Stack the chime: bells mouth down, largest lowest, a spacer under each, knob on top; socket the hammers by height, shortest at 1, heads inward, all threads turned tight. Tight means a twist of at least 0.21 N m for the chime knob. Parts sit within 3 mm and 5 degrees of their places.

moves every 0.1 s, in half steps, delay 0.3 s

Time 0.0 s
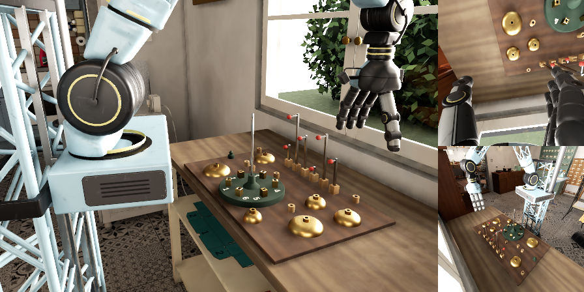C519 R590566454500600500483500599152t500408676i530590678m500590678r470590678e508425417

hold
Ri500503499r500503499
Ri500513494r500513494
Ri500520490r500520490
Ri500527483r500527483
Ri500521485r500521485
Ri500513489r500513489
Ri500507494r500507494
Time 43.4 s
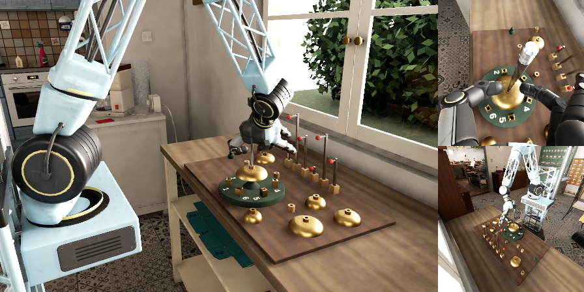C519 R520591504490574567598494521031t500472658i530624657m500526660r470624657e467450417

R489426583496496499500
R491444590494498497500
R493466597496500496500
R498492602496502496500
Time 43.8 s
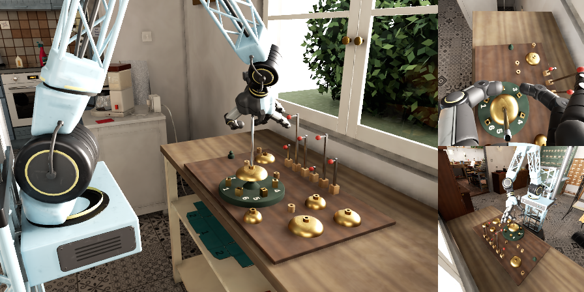C519 R518575520489576564597494523031t500472658i530624657m500526660r470624657e458446421

R506512603496502496500
R515534596496502496500
R523552590497504497500
R530568579499504499500
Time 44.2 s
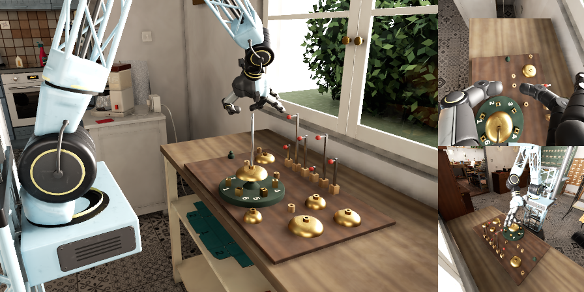C519 R518572539491579561597493523031t500472658i530624657m500526660r470624657e460449430

R534576575499504499500
R538582571
R538582571500504497500
R538582571500504497500
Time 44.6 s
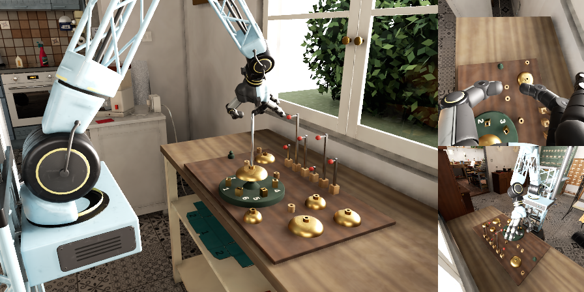C519 R523584556493580559597493522031t500472658i530624657m500526660r470624657e473458443

R538582571500504497500
R538584571
R538582571500504497500
R535572559
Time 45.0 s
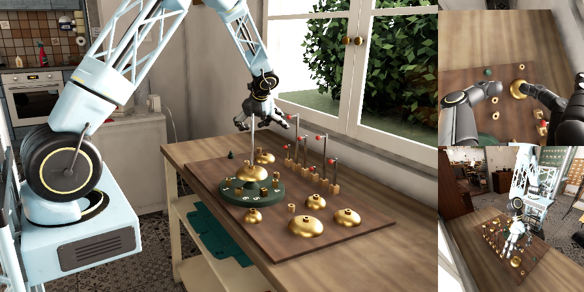C519 R531600571494581558598492520031t500472658i530624657m500526660r470624657e484471457

R529558548
R520540529500502497500
R512524517
R505508507
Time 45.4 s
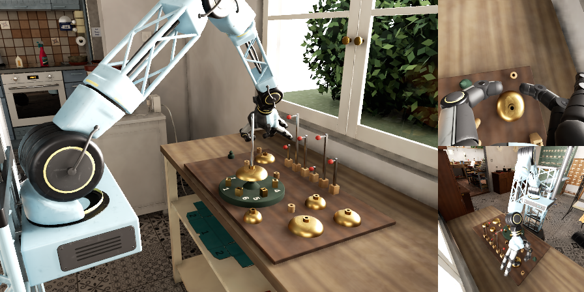C519 R537614584496582558598492519031t500472658i530624657m500526660r470624657e491485469

R503504503
hold
hold
hold
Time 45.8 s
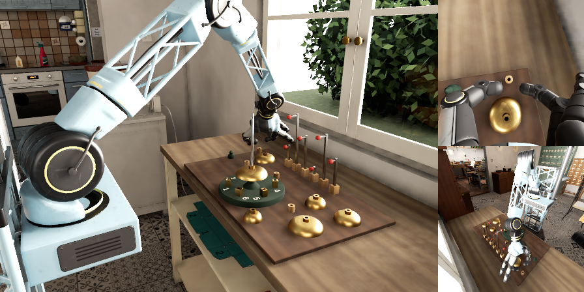C519 R539617586497582558598491519031t500472658i530624657m500526660r470624657e492488472

R499510504
R498520511
R497534519
R497538521
R497538519
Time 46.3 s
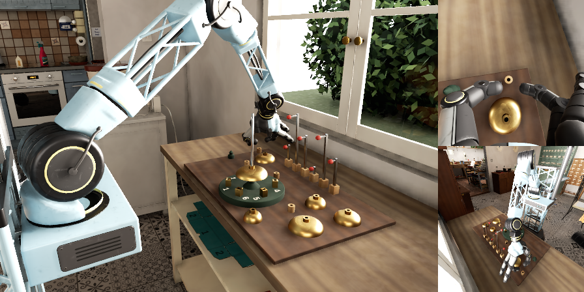C519 R539619587497582558598491518031t500472658i530624657m500526660r470624657e493489473

R498532514
R499518507
R500510503
R501504501
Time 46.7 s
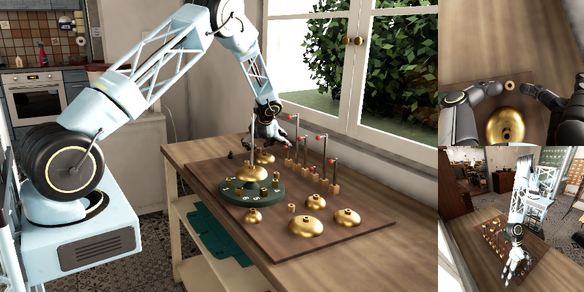C519 R538626591497582557598491519031t500472658i530624657m500526660r470624657e495495477

hold
hold
hold
hold
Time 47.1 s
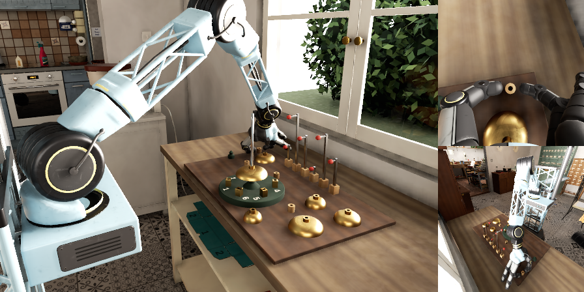C519 R538628592497582558598491518031t500472658i530624657m500526660r470624657e495496477

Rt500503500m500497500
R501502499t500505500m500495500
Rm500495500
Rt500504500m500495500
Rt500503500m500495500
Rt500503500m500495500
Rt500503499m500495500
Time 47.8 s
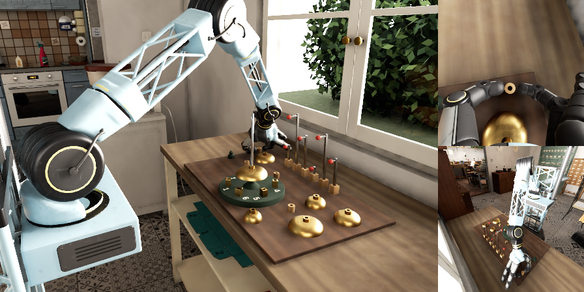C519 R538629592497582558598491518022t500476658i530624657m500521660r470624657e496496477

Rt500501498m500497498
Rt500505496i500495504m500489494r500495505
R500498500t500510494i500493506m500483489r500493506
R500496500t500511494i500492506m500482489r500493506
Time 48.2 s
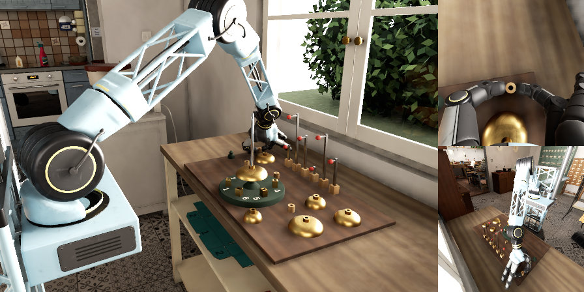C519 R538629592497582558598491518016t500478658i530624657m500517661r470624657e496496477

R501486496t500512494i500492506m500481490r500492506
R502472486i500492506m500482491r500492506
R500452473i500492505r500492506
R494434462501500501500i500492505r500492505
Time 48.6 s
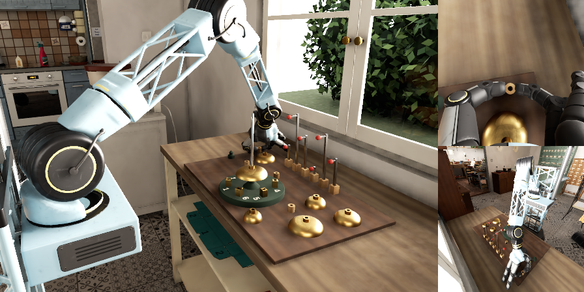C519 R538628592497582558598491518013t500479657i530617663m500515658r470618663e495496477

R485422454i500492505r500492505
R481414447i500492505r500494504
R478408444500498503500i500492504r500494503e454424449
R475406442i500492504r500496502e450426448
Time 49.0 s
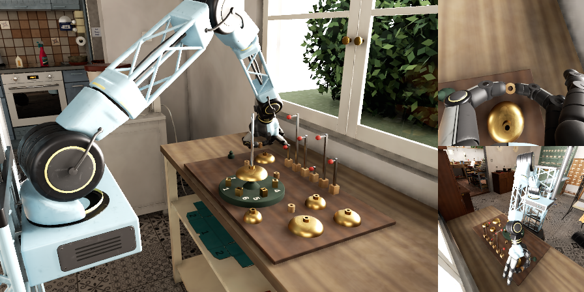C519 R538618586497581558598491518012t500479657i530607669m500515659r470607670e492486469

R476408437
R476410432i500496502r500497501
R476414429
R477416424r500497501
